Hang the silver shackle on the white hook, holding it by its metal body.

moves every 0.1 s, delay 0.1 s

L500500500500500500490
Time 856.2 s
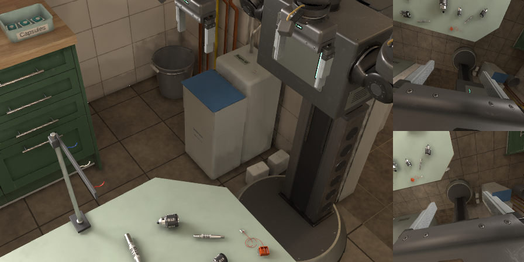C544 R503662498500600500441500581110e515599562 L559644442500600500441500581110e621590457

L498506499500502500500
L495515498500506500480e504504485
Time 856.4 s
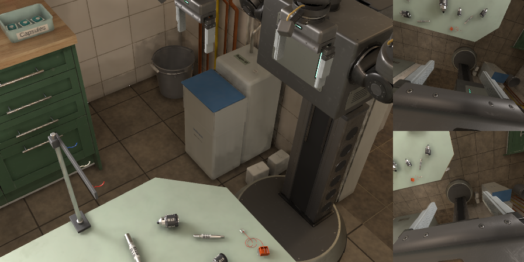C544 R503662498500600500441500581110e515599562 L559645442500600500442500581110e621590457

L491528496500511500500e503508475
L487540495500516500489e498513466
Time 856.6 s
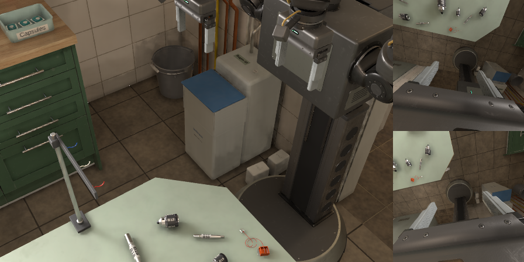C544 R503662498500600500441500581110e514598562 L557649441500600500446500584090e621590454

L485546494500519500500e492518461
L484548494500519501489e485522458
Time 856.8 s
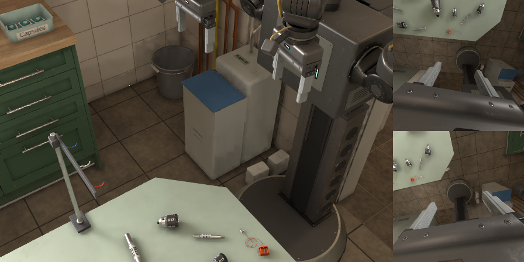C544 R504662498500600500441500581110e514599562 L554658440501600500458501591080e621593447

L484547495501519501500
L484548495501519500490
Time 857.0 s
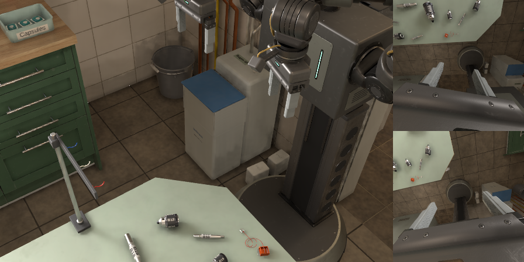C544 R503662498500600500441500581110e514599562 L551668439500600500471500596069e618597438

L485547495500519500500
L485548495500519501490
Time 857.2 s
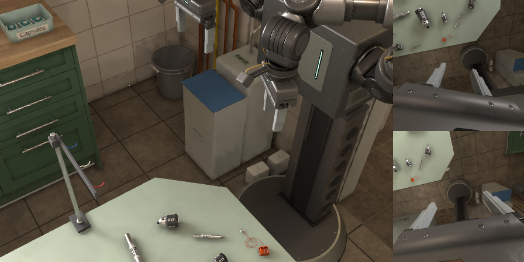C544 R503662497500600500441500581110e514599562 L548678437501600500484500599059e614602432

L486547495500519501500
L486547495500519500490
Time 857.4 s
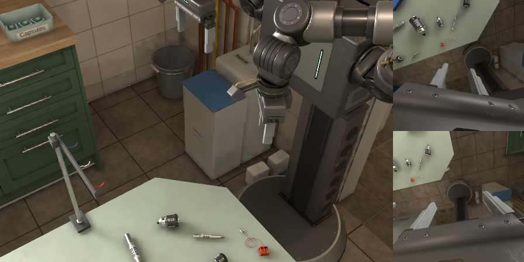C544 R503662498500600500441500581110e514599562 L544689436500600500498500600049e609606427

L487548495500518500500
L488549495500519501491e476529481
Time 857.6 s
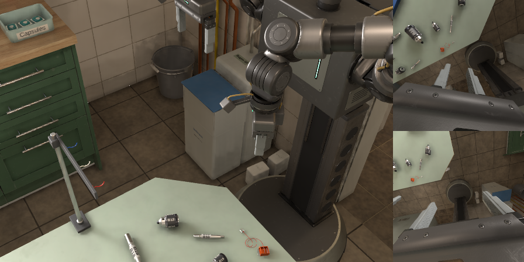C544 R503662498500600500441500581110e514599562 L542699435501600500512500599039e604611424

L489549496500519501500e477533480
L490549496500519501500
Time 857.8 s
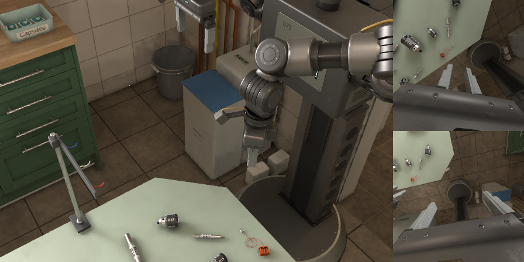C544 R503662498500600500441500581110e514599562 L539709434500600500526500597030e599617420

L491549497500518500500
L493549497500518500500e478535486
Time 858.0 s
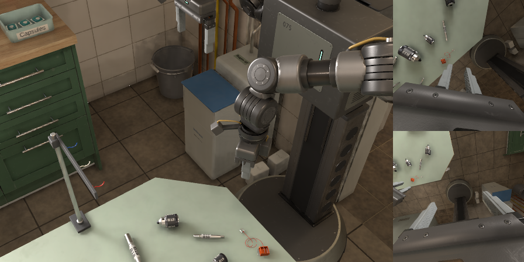C544 R503662498500600500441500581110e515599562 L537720433500600500539500592030e594624416

L494549498500519501500e480537486
L495550498500519501500e482537488
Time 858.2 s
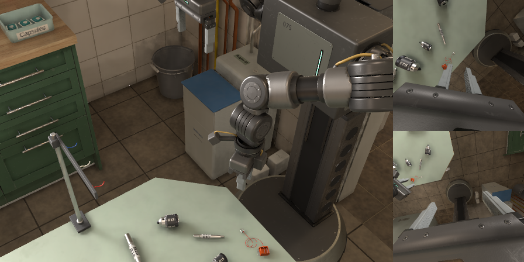C544 R503662498500600500441500581110e515599562 L536730433501600500551499586030e589631413

L496547498500518501500e484538489
L497543499500516500500e486536491
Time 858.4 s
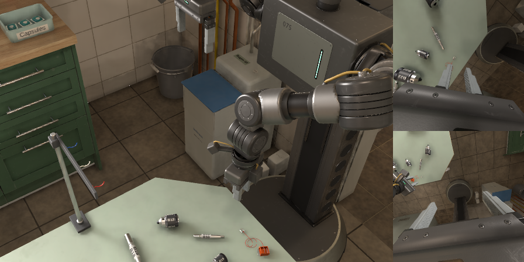C544 R503662498500600500441500581110e515599562 L534741432500600500563499578030e585639411

L497535499499513500500
L497526500499510501500
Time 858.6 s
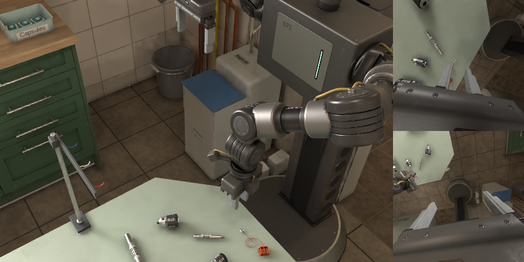C544 R503662497500600500441500581110e515599562 L534750432501600501571499570030e582647409

L499515500500506501500
L500506500
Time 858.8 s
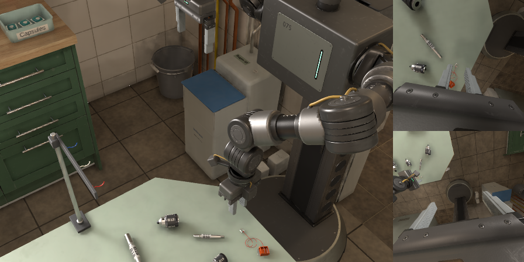C544 R503662498500600500441500581110e515599562 L533755432500600500576500565030e579651408

hold
hold
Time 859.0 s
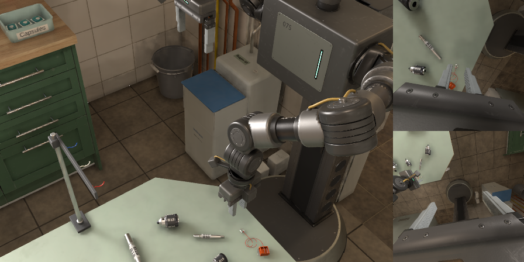C544 R503662498500600500441500581110e515599562 L533756432500600500576500565030e579652408

hold
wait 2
L502509498500502500500
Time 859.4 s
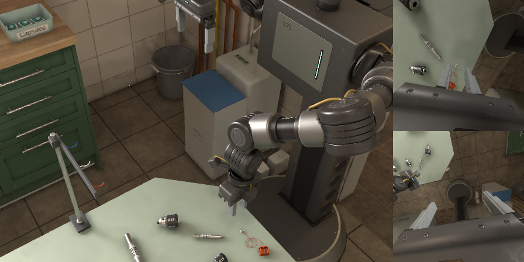C544 R503662498500600500441500581110e515599562 L533756432500600500576500565030e579652408

L505519494500503500500e501518493
L507527492500503500500e502527490
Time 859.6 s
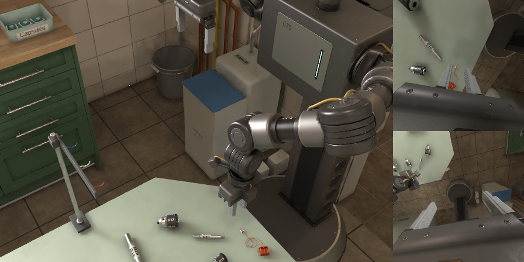C544 R503662498500600500441500581110e515599562 L533757432500600500577500564030e579653408

L507528492500504500500e502526491
L505525494
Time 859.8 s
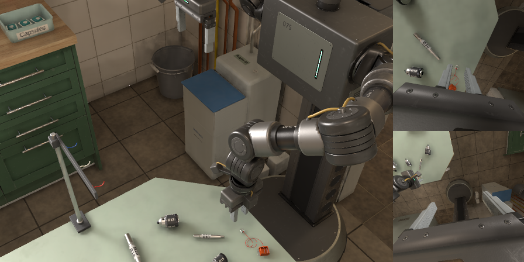C544 R503662498500600500441500581110e515599562 L535762430500600500578500562030e580658405

L503520497
L501513499
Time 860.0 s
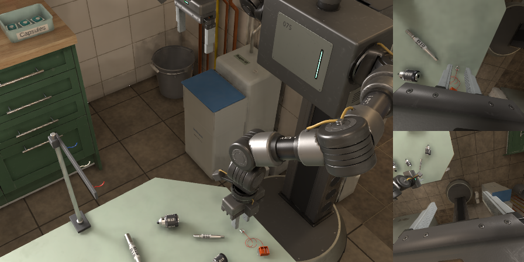C544 R503662497500600500441500581110e514598562 L536768428500600500580500560030e580663404

L500508500
hold
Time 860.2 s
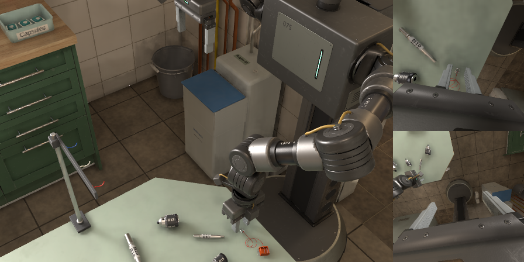C544 R503662498500600500441500581110e514598562 L536771428500600500580500560030e580665404

L500502500
L500500500
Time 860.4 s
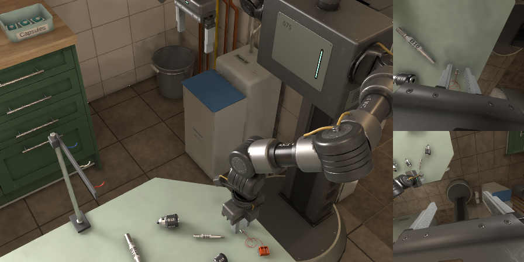C544 R503662498500600500441500581110e514598562 L536772428500600500580500560030e579666404

hold
hold
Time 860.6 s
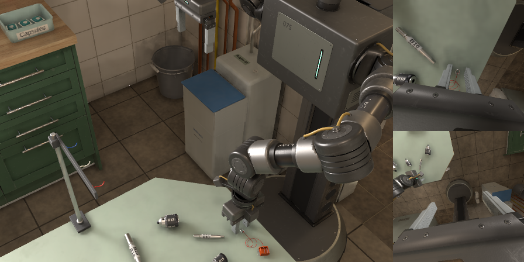C544 R503662498500600500441500581110e514598562 L536772428500600500580500560030e579666404

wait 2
L501501500
L501502500499501500497
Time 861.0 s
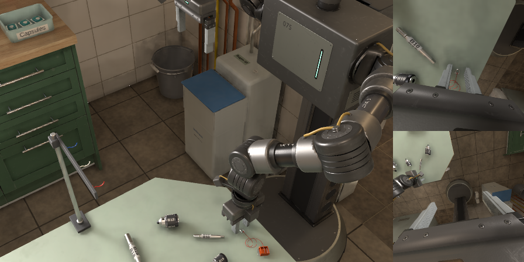C544 R503662498500600500441500581110e514598562 L536772428500600500580500560030e579666404

L501502500
L501502500500501500496
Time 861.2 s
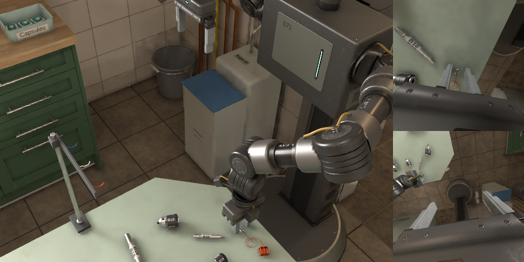C544 R503662498500600500441500581110e514598562 L537773428500600499580500559027e579667404

L500502500
L500503500
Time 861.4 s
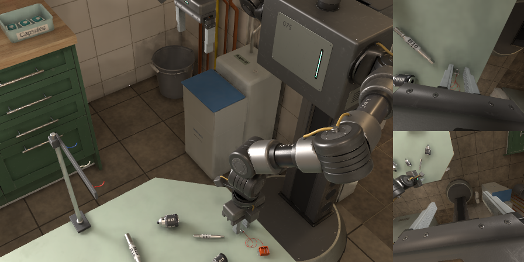C544 R503662498500600500441500581110e514598562 L537773428500600500581500559025e579667404

hold
L500502500e501505499
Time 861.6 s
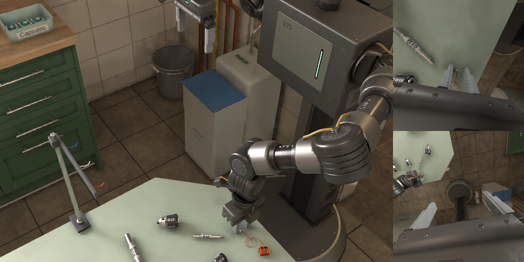C544 R503662498500600500441500581110e514598562 L537774428500600500581500559025e579667404

L500503500e500509499
L500500500500500500497e499498501
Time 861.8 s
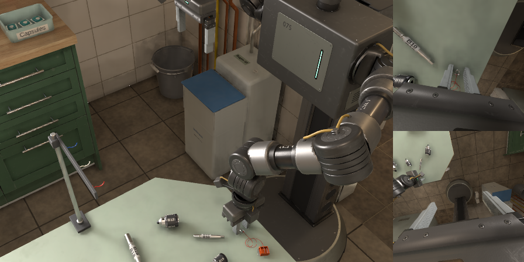C544 R503662498500600500441500581110e515599562 L537774428500600500581500559025e579668404

Le498495502
hold
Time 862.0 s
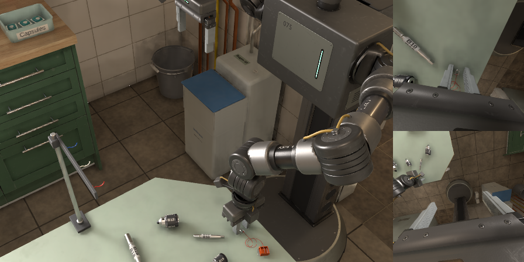C544 R504662498500600500441500581110e514598562 L537774428500600500581500559025e579668404

hold
hold
hold
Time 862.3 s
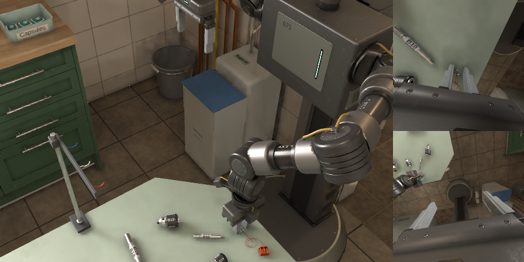C544 R503662498500600500441500581110e514598562 L537774428500600500581500559022e579667404

hold
L499500500500500500494
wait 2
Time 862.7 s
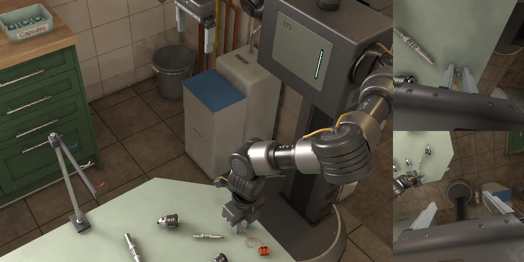C544 R503662498500600500441500581110e514598562 L537774428500600500581500559022e579667404

L500500500500500500494
hold
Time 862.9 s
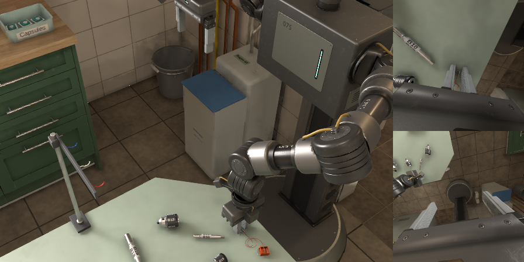C544 R503662498500600500441500581110e514598562 L536774428500600500581500559016e579667404

L500500500500500500497
hold
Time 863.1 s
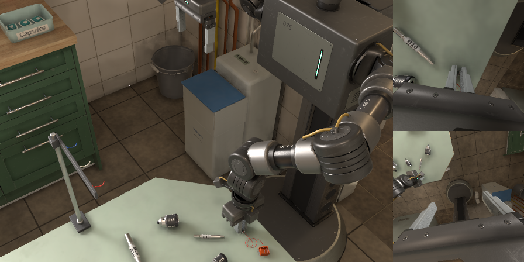C544 R503662498500600500441500581110e514598562 L536774428500600500581500559010e579667404

L500500500500500500497
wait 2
L501489499
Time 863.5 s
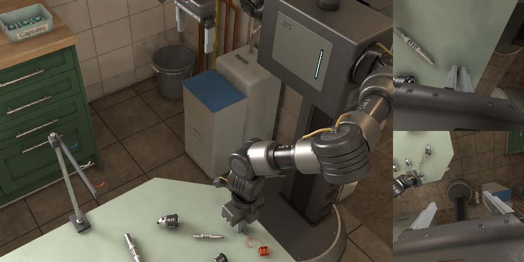C544 R503662498500600500441500581110e514598562 L536774428500600500581500559009e579667404

L502478498
L503472497499499503500
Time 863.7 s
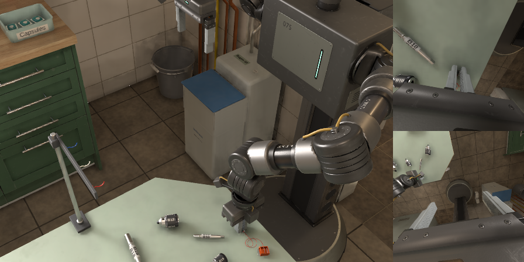C544 R503662498500600500441500581110e514598562 L536772428500600500581500559009e580666404

L505473495499497505500
L506470493498496508500
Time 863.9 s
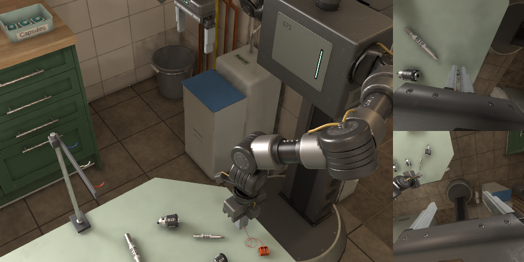C544 R503662498500600500441500581110e514598562 L537767427498600499580502559009e582662403

L506466491498495511500
L507459489498494513500e540476488
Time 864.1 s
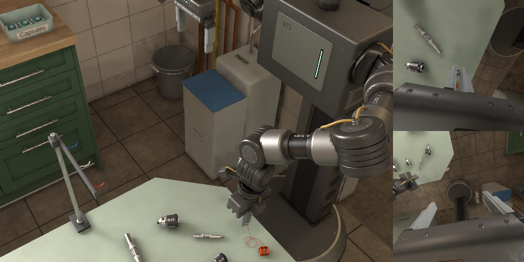C544 R503662498500600500441500581110e514598562 L538760426493600498578507562009e588658401

L508452488498493515500e547474489
L510448487498492517500e555476489
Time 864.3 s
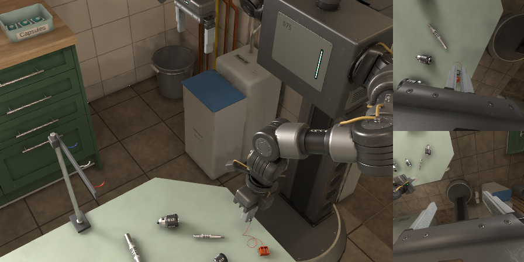C544 R503662498500600500441500581110e514598562 L540752423484599496574515565009e596654398

L511449486499492517500e558482491
L511448485499492517500e559487493
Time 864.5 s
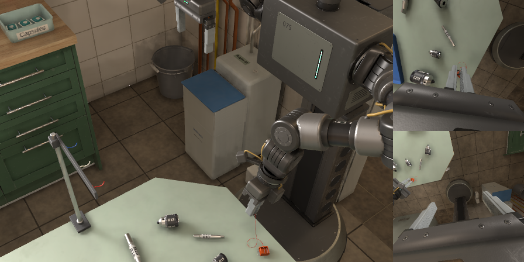C544 R503662498500600500441500581110e514598562 L542741421472596493568525569009e608648396

L510449486500493517500e558491496
L508447487500493518500
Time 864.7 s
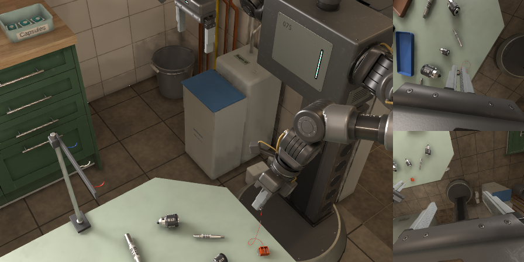C544 R504662498500600500441500581110e515599562 L544730418460591490560534572009e620645395

L507447489501493517500
L504446491501493517500
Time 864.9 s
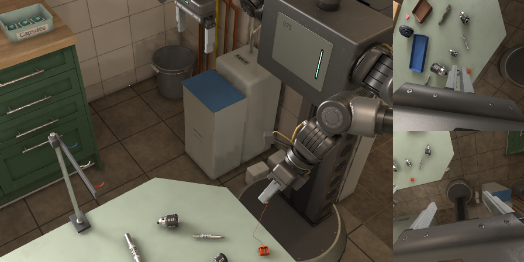C544 R503662498500600500441500581110e514598562 L546719415449585487551542575009e633644394

L500447491501493518500
L492452491502493518500e525500505
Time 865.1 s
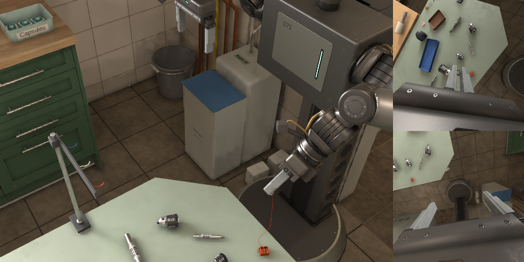C544 R503662498500600500441500581110e514598562 L547707413440578485542547578009e642644395

L484458491503493517500
L477464491504493517500
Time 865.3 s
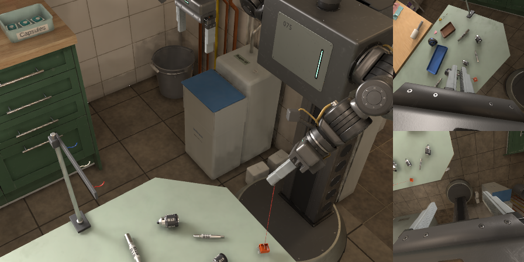C544 R504662498500600500441500581110e514598562 L546697411431570482531551580009e649645396

L473470492504493517500
L468474492504492517500
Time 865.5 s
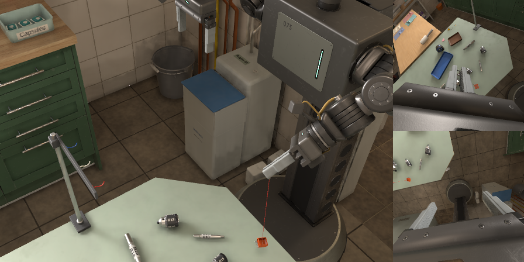C544 R504662498500600500441500581110e514598562 L542689409423561480520552583009e650645396

L463478494504492517500
L456485497505492517500
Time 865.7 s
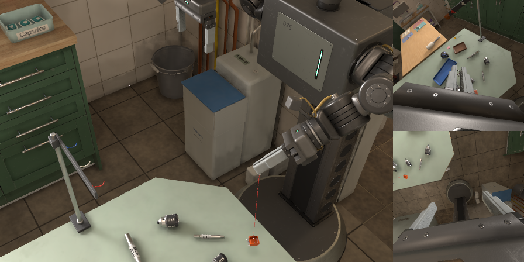C544 R503662498500600500441500581110e514598562 L535683407418552477509552585009e647645395

L451492500506492517500e461500497
L449498503506492517500e455502498
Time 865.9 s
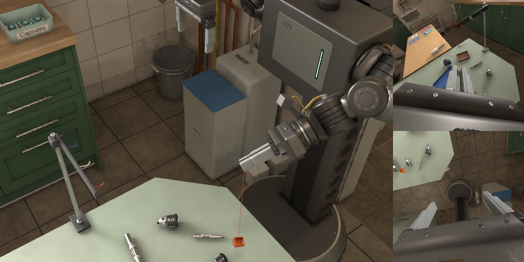C544 R504662498500600500441500581110e514598562 L526680406413543474498549587009e641645394

L450502507506492516500
L451503511507492515500
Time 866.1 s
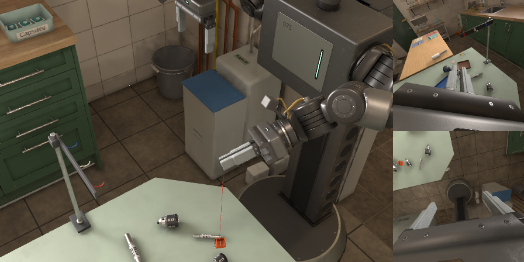C544 R503662498500600500441500581110e515599562 L515679406410533470487544589009e632645394

L451503516507491515500
L452503521507491515500
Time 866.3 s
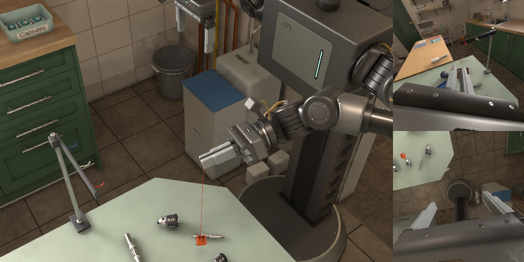C544 R503662498500600500441500581110e515599562 L505679408409525466477538590009e620647394

L453504526508491515500e433507519
L454504529508490514500e429509527
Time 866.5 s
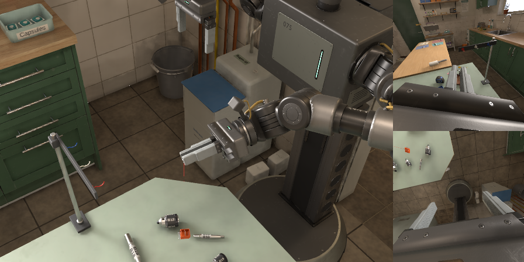C544 R504662497500600500441500581110e515599562 L495680411409517461467530590009e607648396

L457503530508490513500e429518530
L466503526507492511500e445525525
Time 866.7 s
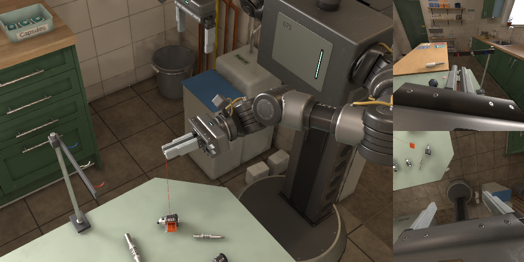C544 R503662497500600500441500581110e514598562 L485681417411510456458521588009e592650401

L474502520505493508500e459526522
L479502516504494507500e465526519
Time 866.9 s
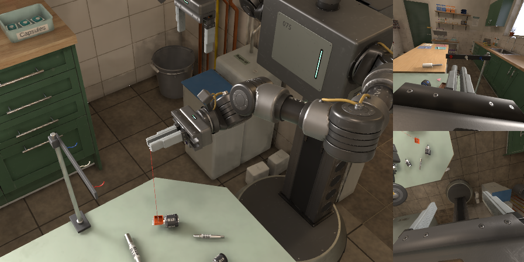C544 R503662498500600500441500581110e514598562 L477681423413505451452512587009e580655407

L481502515504494506500e470526520
L484502513504495505500e476521517
